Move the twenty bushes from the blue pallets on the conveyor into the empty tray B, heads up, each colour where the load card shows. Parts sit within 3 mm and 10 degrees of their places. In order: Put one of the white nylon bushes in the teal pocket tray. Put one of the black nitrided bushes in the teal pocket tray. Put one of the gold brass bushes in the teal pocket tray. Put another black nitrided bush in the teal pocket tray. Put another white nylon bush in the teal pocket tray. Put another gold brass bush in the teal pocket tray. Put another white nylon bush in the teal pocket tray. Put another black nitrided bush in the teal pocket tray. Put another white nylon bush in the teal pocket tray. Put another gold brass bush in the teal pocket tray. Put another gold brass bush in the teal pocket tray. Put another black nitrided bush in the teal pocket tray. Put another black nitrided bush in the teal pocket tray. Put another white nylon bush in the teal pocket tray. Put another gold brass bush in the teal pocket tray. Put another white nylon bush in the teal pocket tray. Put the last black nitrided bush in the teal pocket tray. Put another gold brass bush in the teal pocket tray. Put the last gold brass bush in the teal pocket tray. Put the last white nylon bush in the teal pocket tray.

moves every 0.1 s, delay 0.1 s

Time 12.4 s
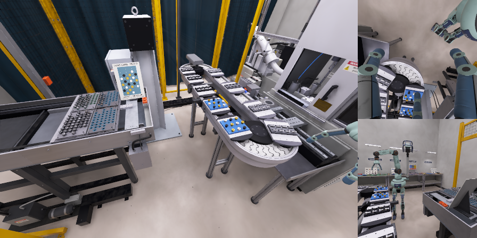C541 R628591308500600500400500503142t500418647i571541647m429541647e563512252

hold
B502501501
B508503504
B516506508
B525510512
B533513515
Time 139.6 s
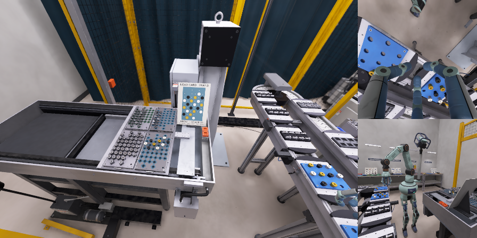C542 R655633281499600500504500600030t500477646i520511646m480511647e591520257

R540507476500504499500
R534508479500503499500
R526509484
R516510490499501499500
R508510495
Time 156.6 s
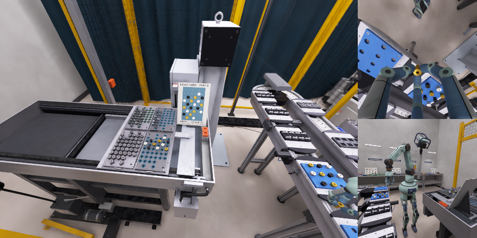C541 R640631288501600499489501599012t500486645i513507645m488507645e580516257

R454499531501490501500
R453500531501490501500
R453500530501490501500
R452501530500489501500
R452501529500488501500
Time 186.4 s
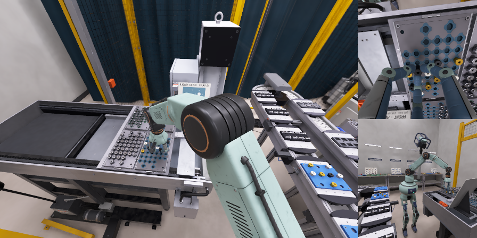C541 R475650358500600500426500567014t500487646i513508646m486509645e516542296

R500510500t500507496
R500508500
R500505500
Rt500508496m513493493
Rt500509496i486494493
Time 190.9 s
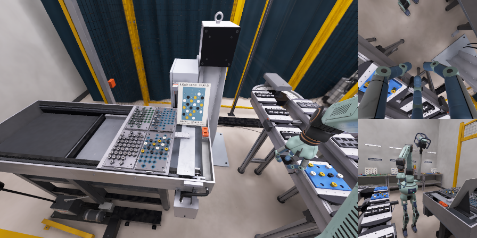C541 R626632327499600500485500599030t500478647i520512646m480512647e580522273

R549504491500505499500
R545506492500505499500
R540508493
R531509494500502499500
R522510495500502499500
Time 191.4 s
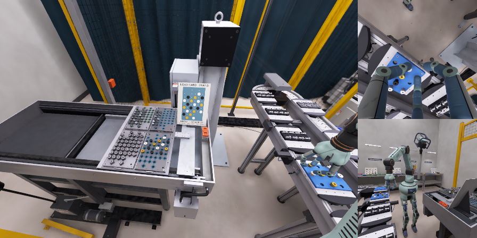C541 R649634323500600500493500600030t500477647i520512646m480512647e591528275

R513511497
R505508499
R501504500500500500500
R500501500
hold
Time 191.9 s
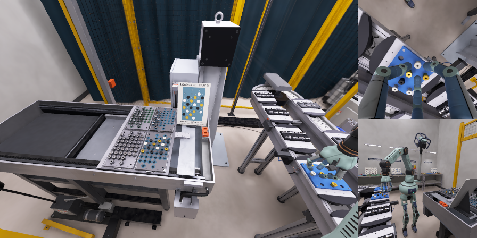C542 R656639321500600500494500600030t500477647i520512646m480512647e596532277

hold
R500508500
R499516501
R499516501
R500511500
R500505500
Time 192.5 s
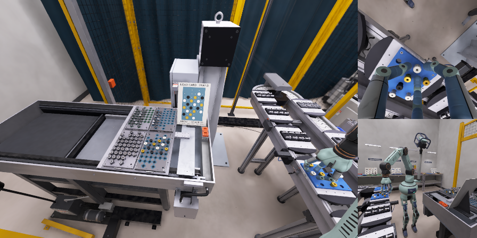C542 R655644321500600500495500600030t500477647i520512646m480512647e597534278

R500502500
hold
hold
Rt500505500i496497500m505497500
hold
Rt500505500i496497500m505497500
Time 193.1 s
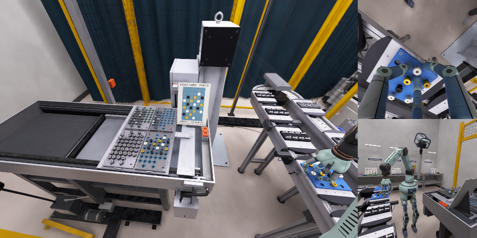C541 R656645321500600500494500600025t500480647i518511647m482511647e598534278

Rt500504500i496498500m504497499
Rt500503499i496498499m505497498
Rt500510495i488493493m513492492
R500499500t500516492i481489488m520488488
R500496500m518489489
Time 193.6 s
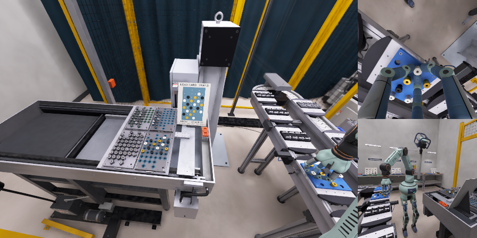C541 R656645321500600500494500600014t500485646i513508646m488507646e598534278

R500492500t500515492i481490489m519489488
R500487500i482490489
R498482500m518490489
R489480501500499500500t500514493i483490490
R477481503500498500500
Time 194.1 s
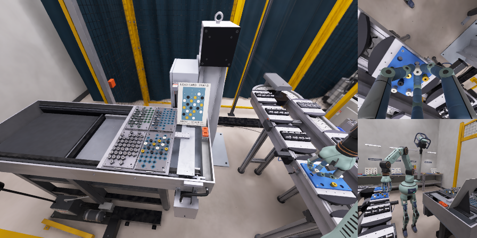C542 R655638321500600500494500600013t500486646i513508645m488507646e596532277

R464485506500497500500
R455490507500496500500
R450493508500495500500
R447494508499494501500t500513493i484491490m517490489
R446496508499494501500
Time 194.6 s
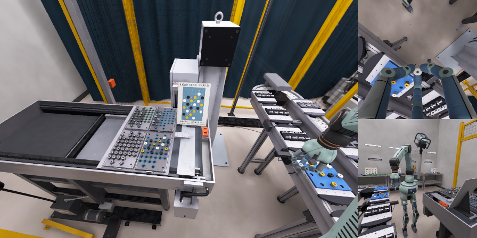C541 R632632325501600500487500599013t500486646i513507645m488507646e582523273

R446498508500493501500m516490490
R446499508500492501500i483490490m517490489
R445499508500492501500
R446500508500492501500
R447501508500492501500
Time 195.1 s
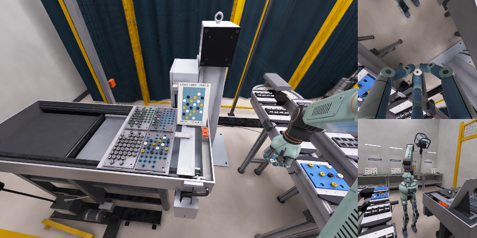C541 R602631330501600500473500596013t500486646i513507645m488507646e568517270

R446502509500491501500
R445502509500491501500
R446502508500491501500
R446502508500490501500
R445503509500490501500
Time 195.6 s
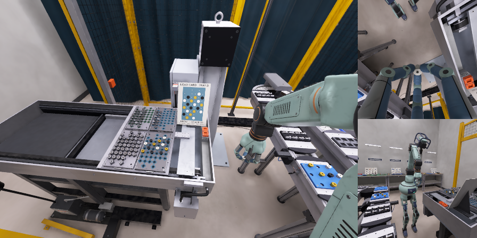C541 R570632335501600500455501589013t500486646i513507645m488507646e557516268

R445503509500491501500
R447504509500491501500
R446504509500490501500
R446504509500490501500
R446504509501490501500
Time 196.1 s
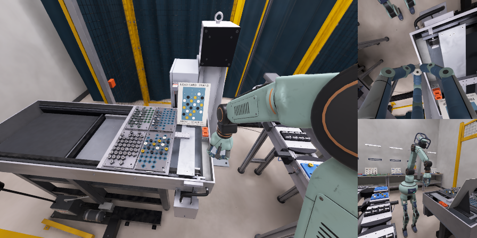C541 R543634339501600499441501581013t500486646i513507645m488507646e550517271

R446505508500491502500
R445505509500491502500
R446506509500491501500
R446506509500491501500
R445506509500492501500
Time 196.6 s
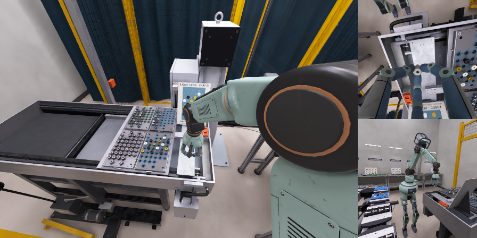C542 R513637344501600499428501569013t500486646i513507645m488507646e539521278

R445505509500492501500
R446506509500492501500
R447507509501493501500
R446507508501493501500
R446507508500494501500
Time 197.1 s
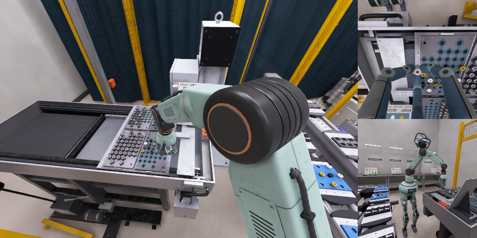C542 R483640348501600500419501558013t500486646i513507645m488507646e525530286

R450508508500495501500
R455509507500495501500
R462510506501496500500
R470510505501497500500
R482510503
